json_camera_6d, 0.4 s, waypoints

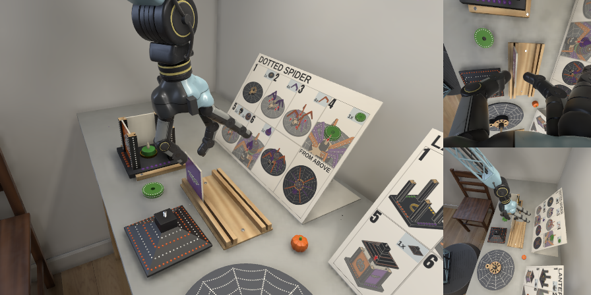R -66 8 656, 10 81 58, 87 -35 34, 24, tips 0 -25 176, 30 125 157, 0 23 178, -30 124 157. Base. Camera 479, 3 -86 -52
{"arm": {"position": [-0.066, 0.008, 0.656], "rotation": [-0.481, -0.469, 0.741, 0.871, -0.354, 0.341], "gripper": 0.024, "thumb": [0.000, -0.025, 0.176], "index": [0.030, 0.125, 0.157], "middle": [0.000, 0.023, 0.178], "ring": [-0.030, 0.124, 0.157]}, "base": [0.000, 0.000, 0.000]}

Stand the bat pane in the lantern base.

{"arm": {"position": [-0.066, 0.031, 0.670], "rotation": [-0.480, -0.468, 0.742, 0.871, -0.356, 0.339], "gripper": 0.024, "thumb": [0.000, -0.025, 0.175], "index": [0.030, 0.125, 0.157], "middle": [0.000, 0.023, 0.178], "ring": [-0.030, 0.125, 0.157]}, "base": [0.000, 0.000, 0.000]}
